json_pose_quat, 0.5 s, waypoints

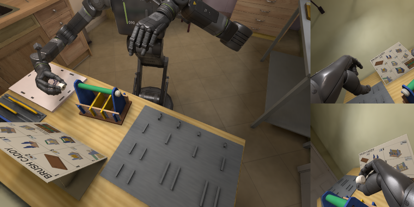R 519 -259 227, 14 95 -27, 96 -6 28, 21, tips 15 27 124, 21 63 126, 4 64 125, -12 58 122, -28 59 109. L 457 109 408, 48 -31 -82, -78 29 -56, 38, tips 15 -10 125, 15 -83 126, 6 -44 74, -10 -40 66, -21 -39 60. Base. Camera 868 255 720, -56 -12 -82, -19 98 -1
{"right": {"position": [0.519, -0.259, 0.227], "rotation": [0.325, -0.521, -0.604, -0.509], "gripper": 0.021, "thumb": [0.015, 0.027, 0.124], "index": [0.021, 0.063, 0.126], "middle": [0.004, 0.064, 0.125], "ring": [-0.012, 0.058, 0.122], "little": [-0.028, 0.059, 0.109]}, "left": {"position": [0.457, 0.109, 0.408], "rotation": [0.119, -0.531, 0.794, -0.272], "gripper": 0.038, "thumb": [0.015, -0.010, 0.125], "index": [0.015, -0.083, 0.126], "middle": [0.006, -0.044, 0.074], "ring": [-0.010, -0.040, 0.066], "little": [-0.021, -0.039, 0.060]}, "base": [0.000, 0.000, 0.000]}

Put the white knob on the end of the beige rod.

{"right": {"position": [0.464, -0.300, 0.182], "rotation": [0.328, -0.392, -0.600, -0.616], "gripper": 0.007, "thumb": [0.017, 0.045, 0.120], "index": [0.021, 0.052, 0.122], "middle": [0.004, 0.058, 0.123], "little": [-0.027, 0.060, 0.109]}, "left": {"position": [0.447, 0.036, 0.322], "rotation": [0.102, -0.630, 0.739, -0.217], "gripper": 0.039, "thumb": [0.015, -0.011, 0.125], "little": [-0.021, -0.040, 0.060]}, "base": [0.000, 0.001, 0.000]}
